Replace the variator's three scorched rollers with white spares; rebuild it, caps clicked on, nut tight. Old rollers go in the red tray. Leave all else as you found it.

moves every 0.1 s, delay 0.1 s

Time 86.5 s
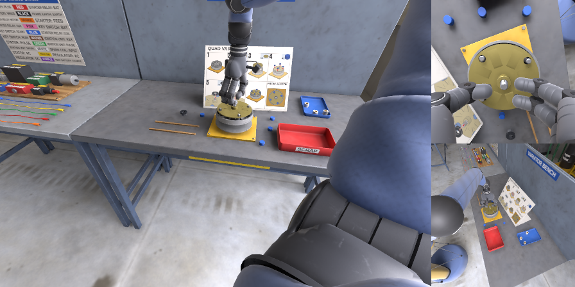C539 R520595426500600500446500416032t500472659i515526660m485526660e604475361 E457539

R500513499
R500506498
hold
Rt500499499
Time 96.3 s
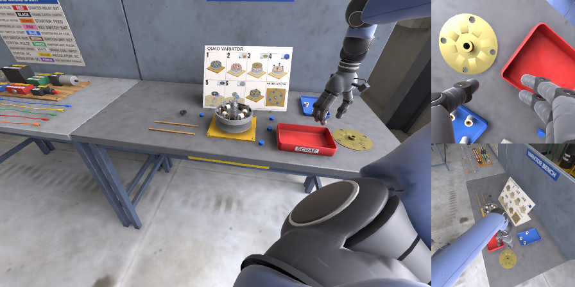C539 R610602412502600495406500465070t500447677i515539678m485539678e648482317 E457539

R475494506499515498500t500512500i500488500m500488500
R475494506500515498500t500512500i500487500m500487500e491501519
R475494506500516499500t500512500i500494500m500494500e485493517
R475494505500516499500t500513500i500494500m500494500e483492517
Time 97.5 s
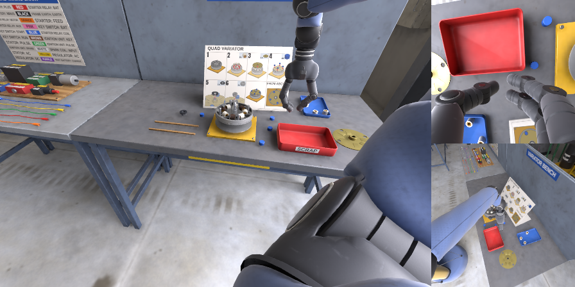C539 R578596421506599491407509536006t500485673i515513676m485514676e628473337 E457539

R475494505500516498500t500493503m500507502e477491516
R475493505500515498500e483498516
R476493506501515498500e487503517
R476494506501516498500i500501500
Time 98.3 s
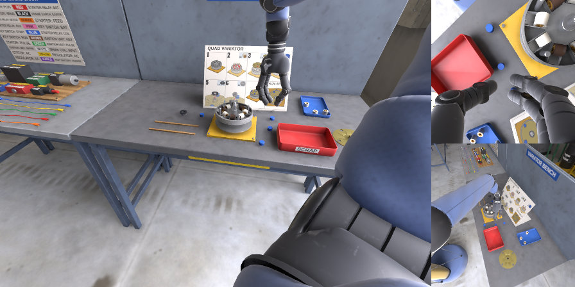C539 R556592426509599487436516576019t500478676i515521678m485520678e612470351 E457539

R476493505501516497500e470489512
R475494505501516498500e471490511
R477495505501515498500
R480496505501513498500
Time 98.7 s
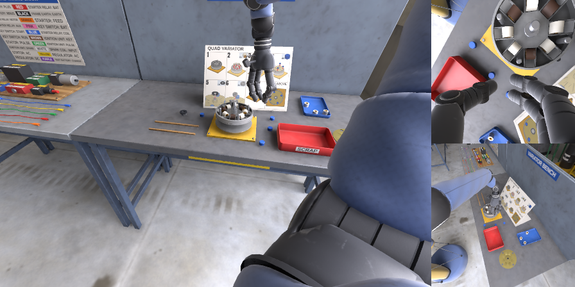C539 R546590429511598486457517589020t500478676i515521678m485520678e601466355 E457539

R483498504501511499500
R486500502500508499500
R491502500500506499500
R494502500
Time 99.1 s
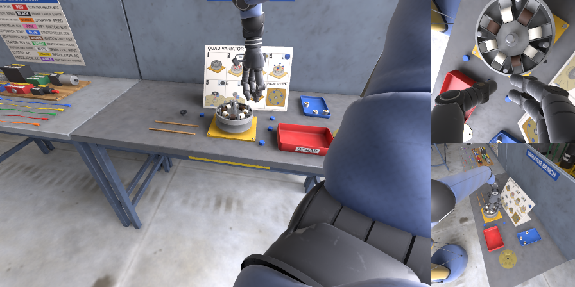C540 R539590431512598485471518594020t500478676i515521678m485520678e594466359 E457539

R498502499501501500500
hold
hold
hold
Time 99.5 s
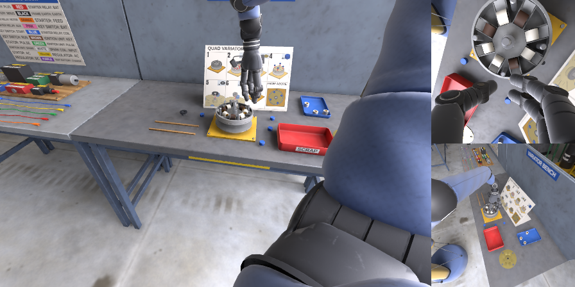C539 R538591431512598486473517595020t500478676i515521678m485520678e594467361 E457539

hold
hold
hold
R501499498
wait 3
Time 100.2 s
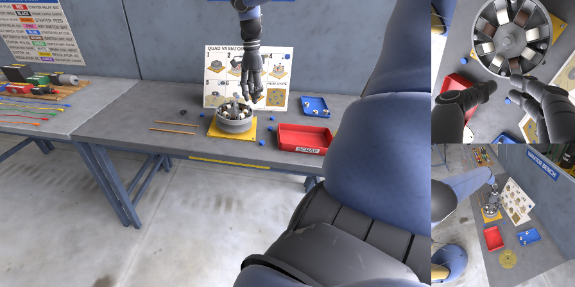C539 R538592431512598486473517595020t500478676i515521678m485520678e594467361 E457539

R500505499500501500500
R501512499
R501514498
R499510498
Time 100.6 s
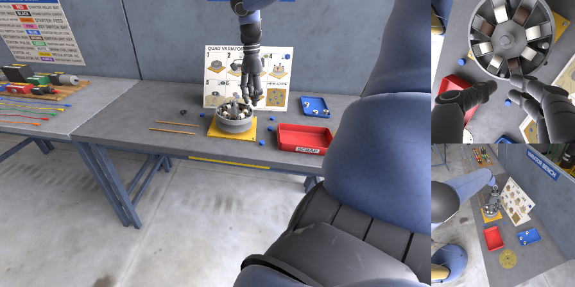C539 R538595431511598485474517595020t500478676i515521678m485520678e595469362 E457539

R498507498
R499505497
R499503497
R498500497
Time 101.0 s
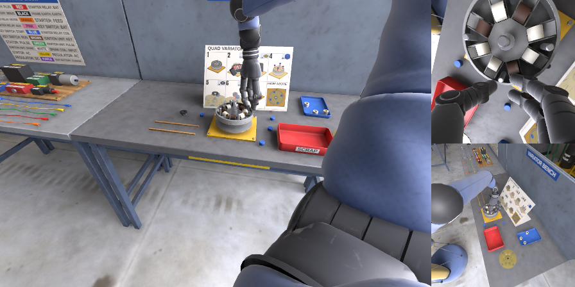C540 R538599431511598485474517595019t500478676i515520678m485520678e595471364 E457539

R498498497
R498497497
R497496497
R497495497
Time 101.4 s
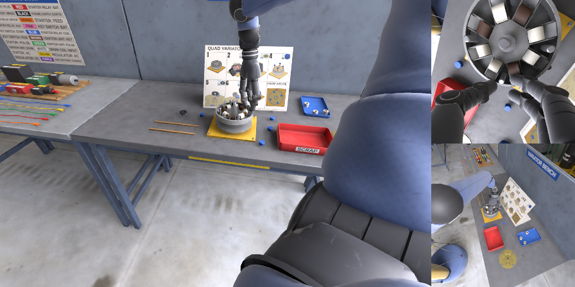C540 R537599430512598486474517595020t500478676i515521678m485520678e595471364 E457539

R496495497i500499499
R496495496
R495495495
R494495495
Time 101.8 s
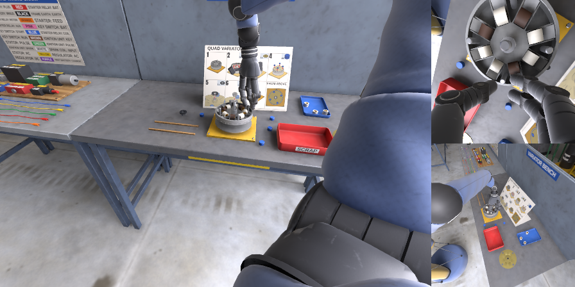C540 R536597430512598486475517595020t500478676i515521678m485520678e595471363 E457539

R494496495
R495497495i500499501
R495498495
R495498495
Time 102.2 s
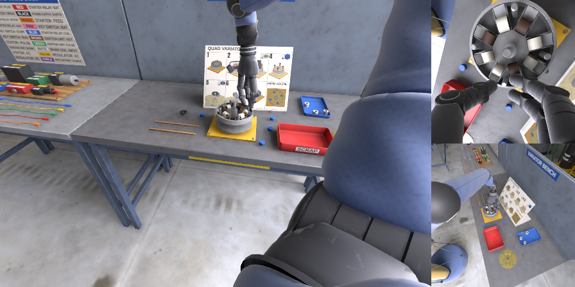C539 R535596429511598486474517595019t500478676i515520677m485520678e595470363 E457539

R495496495
R496495495i500501500
R496494496
R496494497501500501500
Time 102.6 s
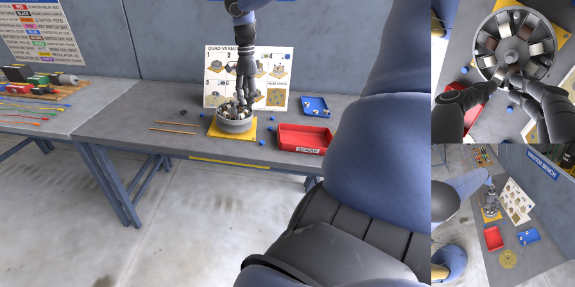C539 R533595427511598486474517595019t500478676i515520678m485520678e594469362 E457539

R494496500505501504500e515506496
R490498502510503507500
R489500502512504508500
R490501501510504508500
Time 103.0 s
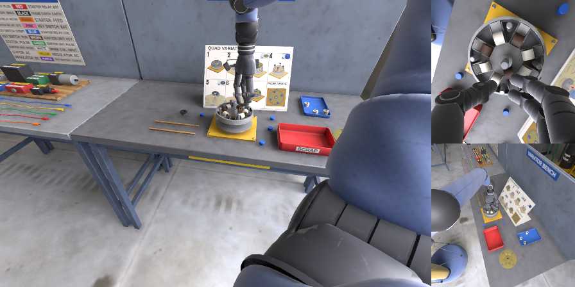C539 R529594428504600495476506597020t500478676i515521678m485520678e601471360 E457539

R493501501506502505500
hold
hold
hold
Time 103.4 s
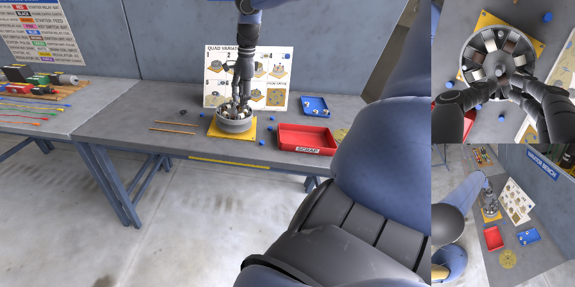C539 R526595429499600502479498598020t500478676i515521678m485520678e609476359 E457539

hold
R501498498
R501498498
hold
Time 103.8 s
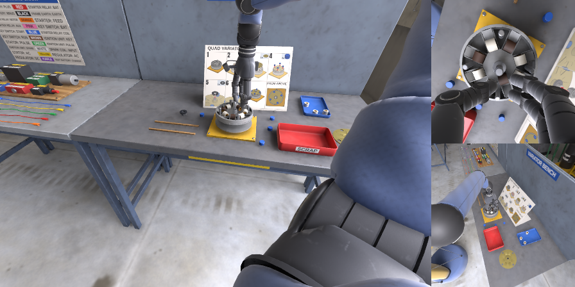C539 R527595429498600502478497598020t500478676i515521678m485520678e609476359 E457539

R500498498
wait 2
R500502498
R499506498
R499508499
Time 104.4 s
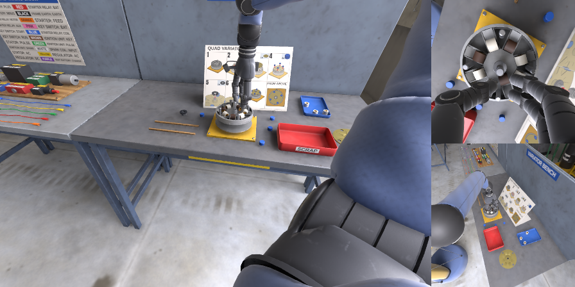C539 R527596429498600502478497598020t500478676i515521678m485520678e610476359 E457539

R498506499
R499503498
Rt500499501
Rt500498501
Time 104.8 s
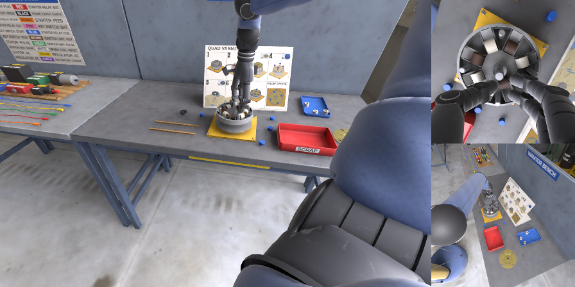C539 R526598429498600502478498598018t500480676i515521678m485520678e610478360 E457539

hold
Rt500502501i500496500m500496500
Rt500503501i500495500m500495500
Rt500504501m500495500
Rt500505500i500495500m500495500
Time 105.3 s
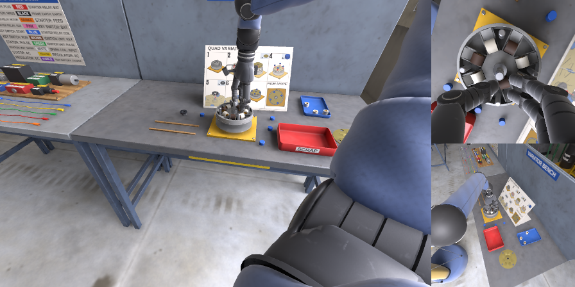C539 R526598429498600502479498598014t500482676i515518678m485518678e610478360 E457539

Rt500499500i500500499m500495500
Rm500495500
Rm500495500
Rm500495500
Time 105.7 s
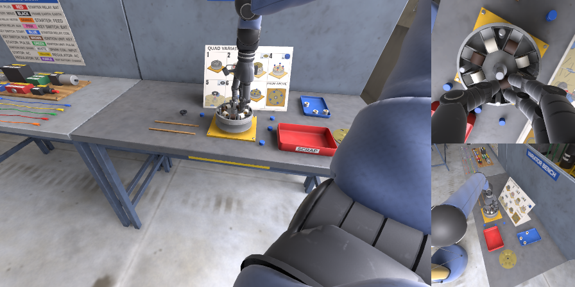C539 R526598429498600502479497598010t500483677i515518678m485512678e610478360 E457539

Rt500504499i500497500m500498499
Rt500509497i500494498m500496497
R500498498t500512495i500491497m500494496
R500494499t500506498i500493498m500498499
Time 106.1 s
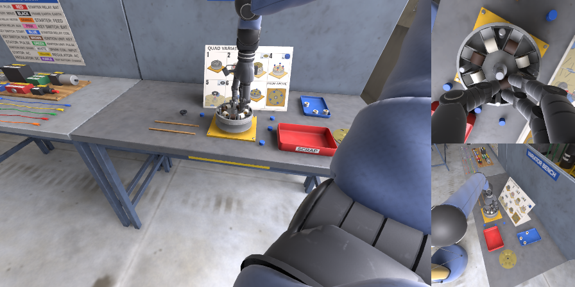C539 R526598429498600502479497598006t500484676i515518678m485507677e610478360 E457539

R500490499
R499488498i500491498m500499500
R499487498t500505498i500491497
R500484499t500506498
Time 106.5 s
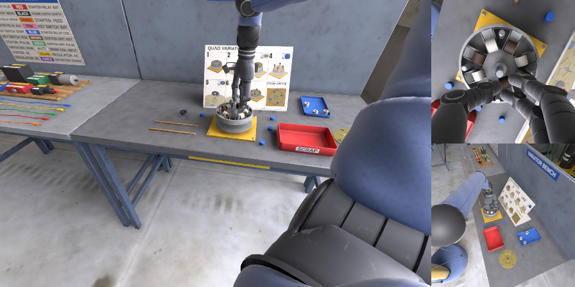C539 R526596429498600502478497598004t500486676i515518678m485506676e610477359 E457539

R500484499
R500490498
hold
hold
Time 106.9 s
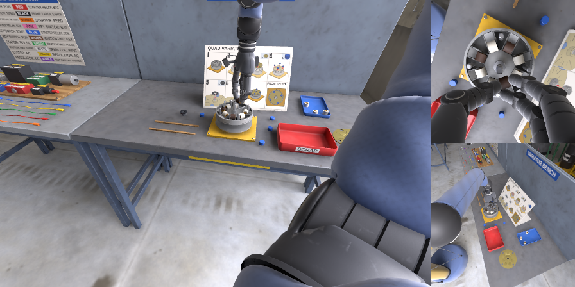C539 R526590429498600503479497598004t500486676i515518678m485506676e609474357 E457539

hold
hold
R499498498
hold
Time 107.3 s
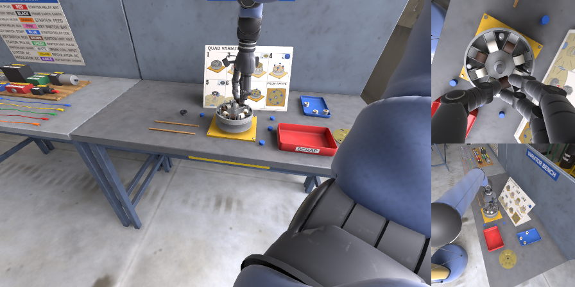C539 R526590429498600502479497598004t500486676i515518678m485506676e609474357 E457539

hold
hold
R505491496500499500500
R512485491500497500500e509496489
R526491482500493500500e522500481
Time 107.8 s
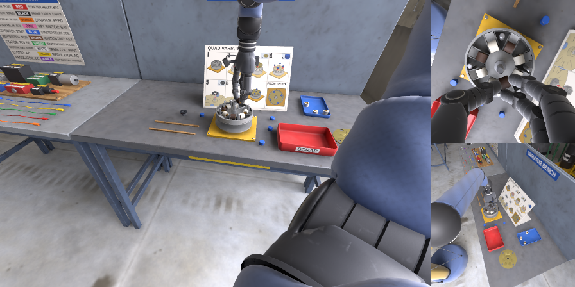C540 R527589428499600502478498597004t500486676i515518678m485506676e610474356 E457539

R539501475500490499500e533507477
R544509472500489499500i500490496m500498499e532503472
R545513472500488499500t500508497i500489496m500497499e528500469
R545514470499488499500t500509496i500488495m500496498e529503468
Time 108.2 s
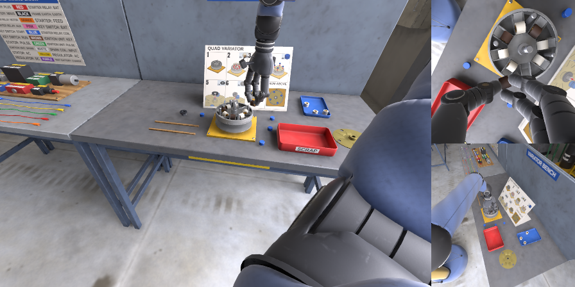C539 R544591418498600502463497593004t500486676i515518678m485506676e626474341 E457539

R545513470499488499500e528505469
R547513471499488498500t500509497e526503467
R547514470499488498500i500487495m500497499e523502465
R545514470499488498500e520500465
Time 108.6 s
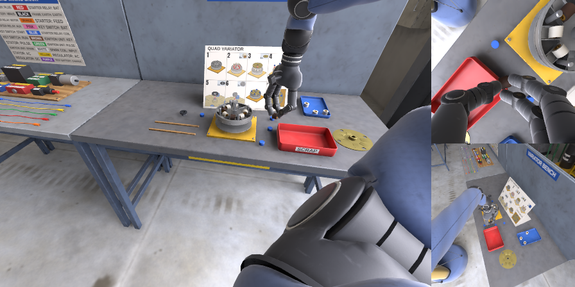C539 R562597407499600501448498585003t500486676i515518678m485505676e636475329 E457539

R542512473500489499500e516498466
R533509479500491499500e511498474
R522506485499494499500
R511502492t500507497i500488495m500498499
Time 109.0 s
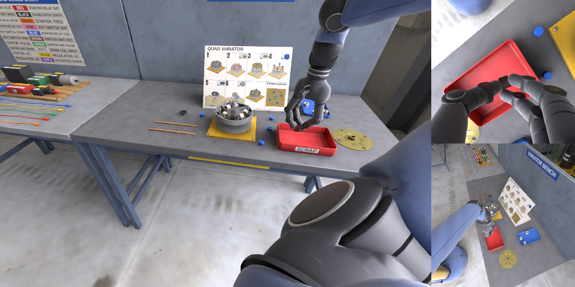C539 R580603397499600501435499576003t500486676i515518678m485505676e643475314 E457539

Rt500506498i500489496m500499500
R499499500500500499500t500505498i500490496
R499499500
R500499499
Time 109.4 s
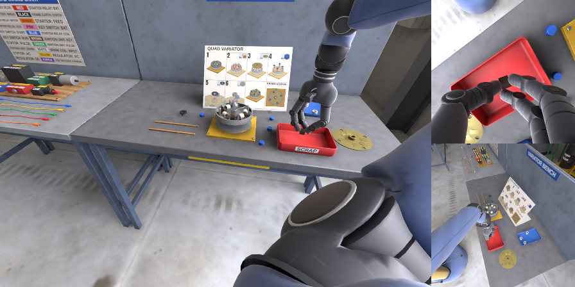C539 R583604395500600500433500574003t500486676i515518678m485505676e644475312 E457539

R500506499
R500515499
R501522499
R500523499
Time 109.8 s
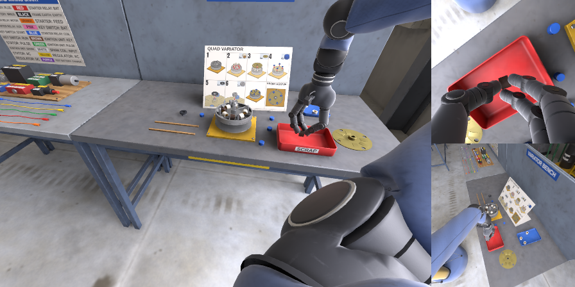C539 R583607395500600500433500574003t500485676i515518678m485505676e645476314 E457539

R499517499t500507497i500490496
R500510498t500506498m500500499
R500504498
hold
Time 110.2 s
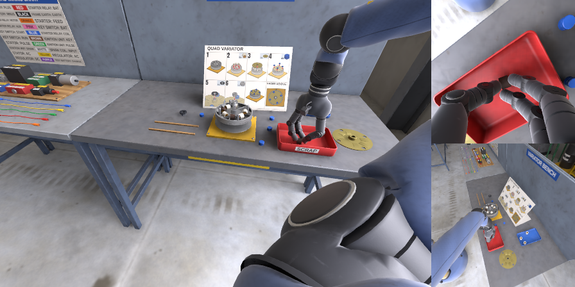C539 R583616395500600500433500574003t500486676i515518678m485505676e646480318 E457539

Ri500491497
R499499499
Rt500505498i500493498
Rt500502499i500497499
Rt500499500i500501500m500501500
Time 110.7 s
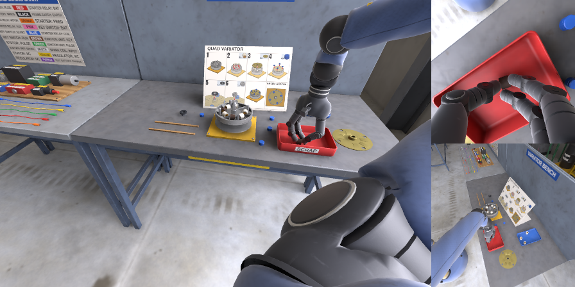C539 R583616395500600500433500574004t500485677i515517678m485505676e646480318 E457539

Rt500498500i500502500m500502500
Rt500497500i500503500m500504500
Rt500496500i500504500m500505501
Rt500492500i500508500m500514502
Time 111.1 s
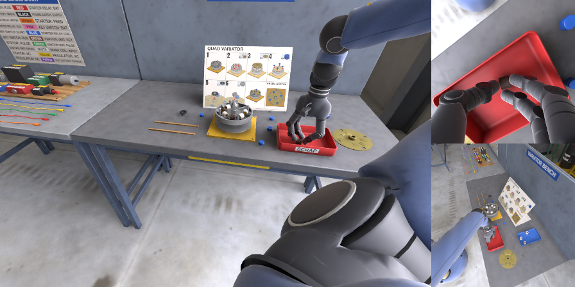C539 R583616395500600500433500574009t500482677i515520678m485508676e646480318 E457539

Ri500506500m500514502
Ri500502500
Ri500498500m500506501
R500498499
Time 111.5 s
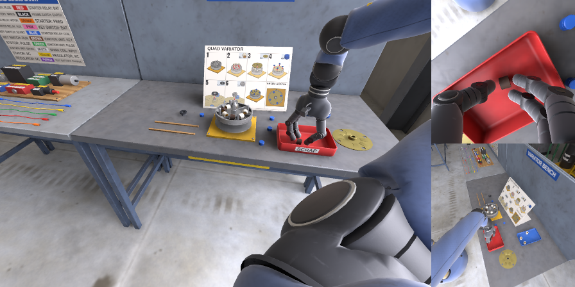C539 R583616395500600500433500574026t500475677i515526678m485521678e646480318 E457539

R500490499
R500479499m500501500
R500472499
R502472503501501501500
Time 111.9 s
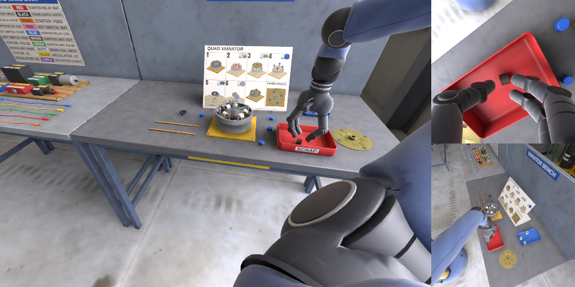C539 R583610395500600500433500574026t500475677i515524678m485523678e645479316 E457539

R510481520502505507500
R519491539503509514500
R526499550503512517500
R527502553503513518500
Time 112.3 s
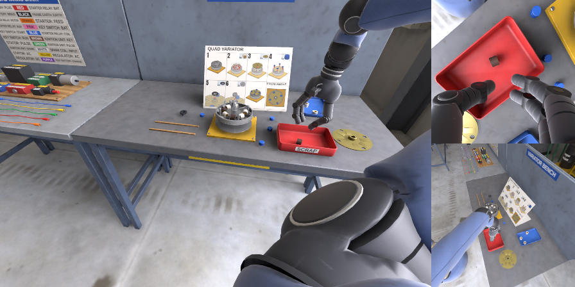C539 R589604407486599504441489580026t500475677i515523678m485523678e650481311 E457539

R527502555502513520500e521540508
R526502554502512520500
R526503554501512519500
R527503554500513519500
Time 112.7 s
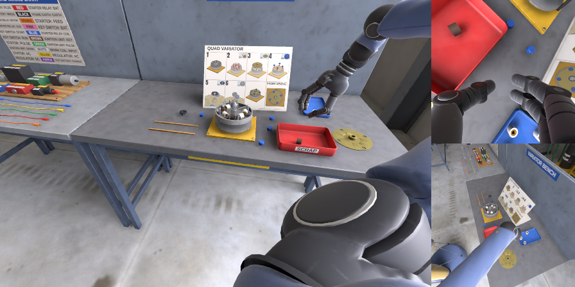C539 R599605432459591510463474589026t500475677i515523678m485523678e658497314 E457539

R527504556500512520500
R526504554499511521500
R525505553498511520500
R524505551498510519500
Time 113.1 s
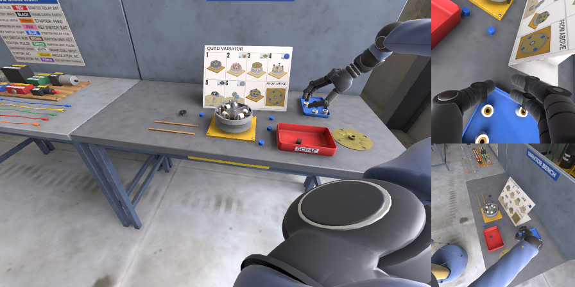C539 R610607457435574516488470595026t500475677i515523678m485523678e662517325 E457539

R517508538498507514500
R510511523499505509500
R503507509
R500500501501501501500
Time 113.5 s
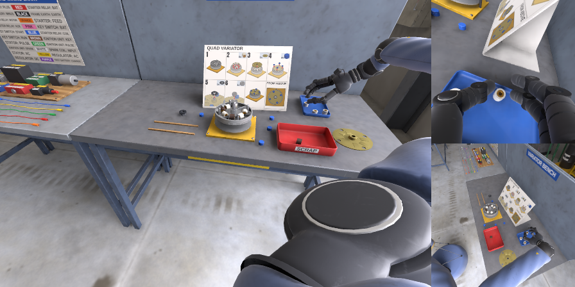C540 R616611471424562520502472596026t500475677i515523678m485524678e660533336 E457539

hold
R500498499
hold
R499505499
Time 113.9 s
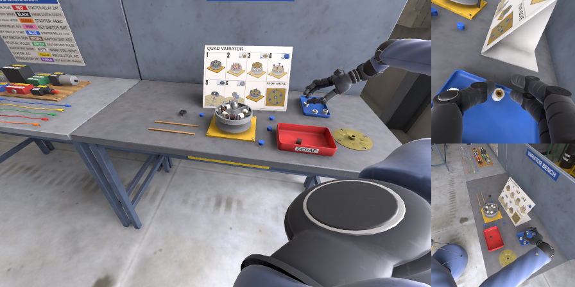C539 R617611472424562520503472596026t500475677i515523678m485524678e660534337 E457539

R498511499
R498513499
R499511499
hold
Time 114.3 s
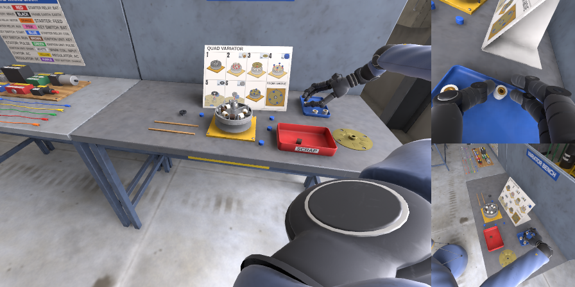C539 R616616472424562520503472596026t500475677i515523678m485524678e660536337 E457539

R500500498
hold
hold
Rt500504500i500497500m500496500
Rt500505500i500495500m500495500
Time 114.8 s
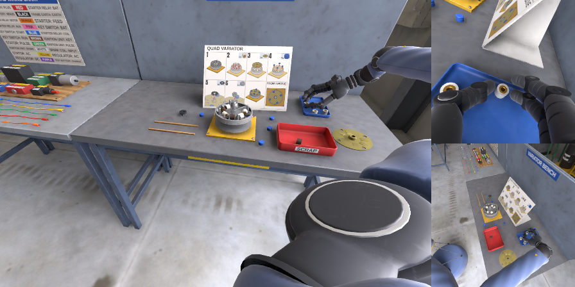C539 R616617472424562520503472596026t500475677i515523678m485523678e660537337 E457539

R499498499t500505500m500495500
Rt500505500i500495500m500495500
Rt500501500i500495500m500499500
hold
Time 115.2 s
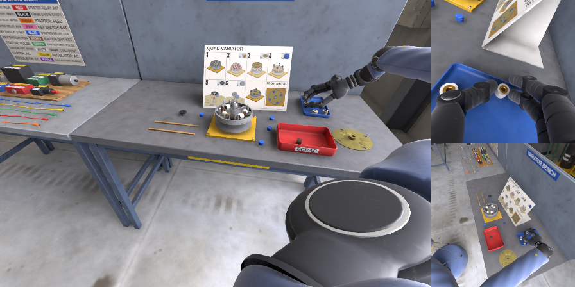C539 R616617472424562520503472596017t500479677i515519678m485520679e660537337 E457539

Ri500495500m500500499
Ri500495500
Ri500495500
Ri500495500
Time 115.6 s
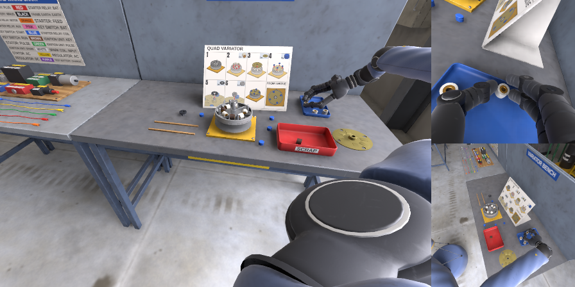C539 R616617472424562520503472596015t500479677i515512678m485520678e660537337 E457539

Ri500495500
Rt500504498i500499499m500497499
Rt500508497i500498498m500495498
Rt500511496i500496497m500492497
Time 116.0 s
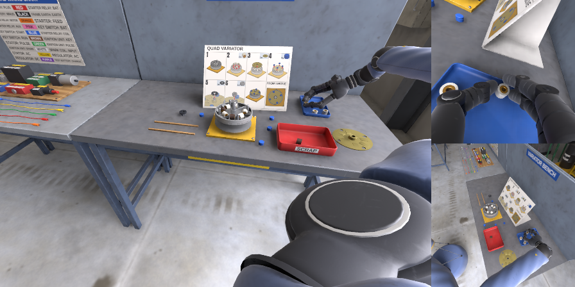C539 R616617472424562520503472596012t500480677i515508678m485520678e660537337 E457539

Rt500509497
R500493499m500491497
R500488499m500490497
R499483498
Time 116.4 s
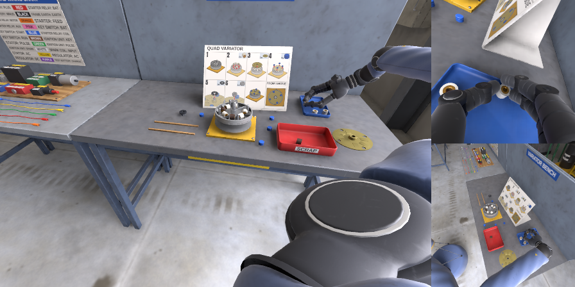C539 R616616472424562520503472596007t500483676i515505675m485521678e660537337 E457539

R499481498
R500486499
hold
hold
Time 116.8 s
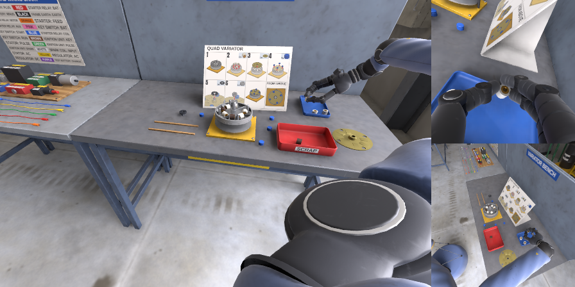C539 R616610472424562521503472596007t500483676i515504675m485521678e660534337 E457539

hold
R498492497504497498500
R496487494509492495500
R494490491514486491500
